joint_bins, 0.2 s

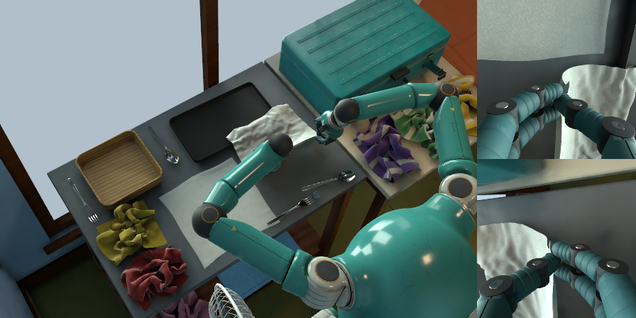R joints 110 63 -69 114 75 -86 -103, 546 -127 859, 34 1 -94, -94 1 -34, 0, tips 0 -4 145, 12 4 147, -12 4 147. L joints 112 59 -70 111 -105 87 77, 550 105 861, 34 0 -94, 94 -2 34, 0, tips 0 6 145, 12 -2 147, -12 -2 147. Torso joints 352. Base. Camera -211 707 2466, 43 -29 -85, -53 -85 2

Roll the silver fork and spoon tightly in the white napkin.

121 128 127 137 131 128 135 0 128 128 128 128 128 128 128 128 128 121 129 127 137 131 128 135 0 128 128 128 128 128 128 128 128 128 128 128 128 128
